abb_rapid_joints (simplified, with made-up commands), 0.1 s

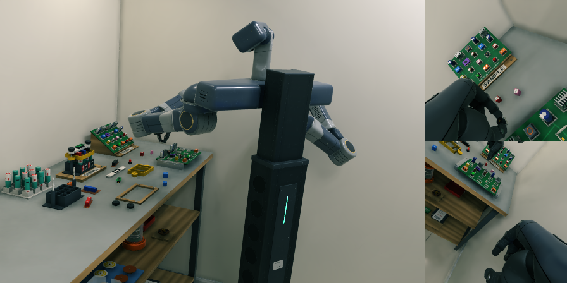R joints 107 62 -54 118 98 -101 -28, 296 -370 162, 0 0 -100, 82 57 0, 11, tips 14 28 124, 15 66 125, 7 43 74, -10 40 66, -21 39 60. L joints 10 76 -74 74 34 -99 84, 599 58 94, 0 0 -100, -86 -51 0, 2, tips 15 -33 124, 17 -56 125, 6 -44 65, -10 -41 58, -21 -40 52. Torso joints 517. Base. Camera -1182 1041 650, 79 -56 -26, -56 -82 9
T_ROB_R: MoveAbsJ [106.7,61.5,-54.5,117.9,98.3,-101.0,-27.9], v10, fine, tool0;
T_ROB_R: g_MoveTo 11.4;
T_ROB_R: Set_thumb [14.4,28.1,123.8];
T_ROB_R: Set_index [15.5,65.8,124.9];
T_ROB_R: Set_middle [6.5,43.2,74.2];
T_ROB_R: Set_ring [-9.9,40.2,66.0];
T_ROB_R: Set_little [-21.0,38.8,59.8];
T_ROB_L: MoveAbsJ [10.0,76.0,-74.0,74.1,34.2,-99.0,84.3], v10, fine, tool0;
T_ROB_L: g_MoveTo 2.0;
T_ROB_L: Set_thumb [14.7,-32.9,124.2];
T_ROB_L: Set_index [16.5,-55.8,125.1];
T_ROB_L: Set_middle [6.3,-44.1,65.3];
T_ROB_L: Set_ring [-9.7,-40.7,57.7];
T_ROB_L: Set_little [-21.1,-39.7,52.3];
Set_torso [516.6];
Set_base [0.0,0.0,0.0];

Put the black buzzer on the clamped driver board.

T_ROB_R: g_MoveTo 11.5;
T_ROB_R: Set_thumb [14.5,27.9,123.8];
T_ROB_R: Set_index [15.8,65.1,124.8];
T_ROB_R: Set_middle [6.5,43.3,74.4];
T_ROB_R: Set_ring [-10.0,40.2,65.9];
T_ROB_R: Set_little [-20.8,38.8,59.9];
T_ROB_L: MoveAbsJ [-1.5,76.3,-73.2,68.1,33.1,-104.1,92.3], v500, fine, tool0;
T_ROB_L: g_MoveTo 0.1;
T_ROB_L: Set_thumb [15.9,-43.6,121.2];
T_ROB_L: Set_index [17.1,-46.3,122.3];
T_ROB_L: Set_middle [6.3,-44.1,63.2];
T_ROB_L: Set_ring [-9.7,-41.0,57.0];
T_ROB_L: Set_little [-21.1,-40.7,51.9];
Set_base [-0.1,0.0,0.0];
